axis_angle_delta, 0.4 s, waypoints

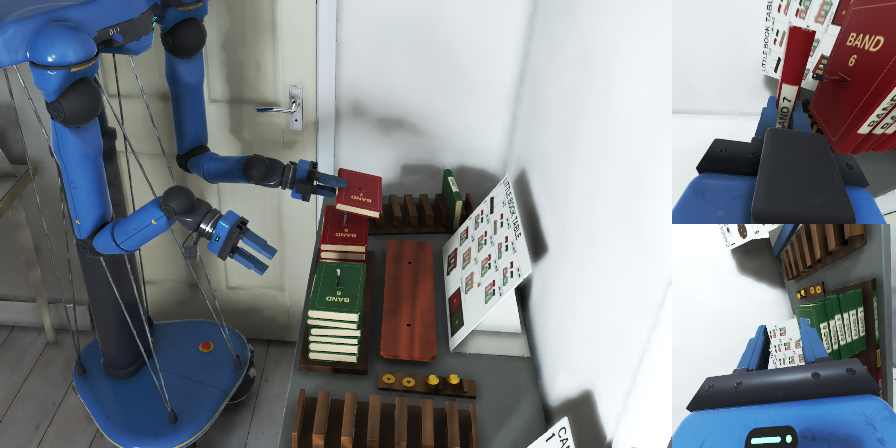R 527 -234 295, 91 0 -42, -42 -1 -91, 43. L 546 160 256, 93 32 -21, -19 -8 -98, 22. Base. Camera 1097 -1289 1209, -30 77 -57, 93 37 2

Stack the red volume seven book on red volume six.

right position: 0.0 0.0 0.0
left position: -1.5 -5.4 -0.5; rotation: 0.34 -0.93 -0.14 12.2; gripper: 0.0
base: 0.0 0.0 0.0
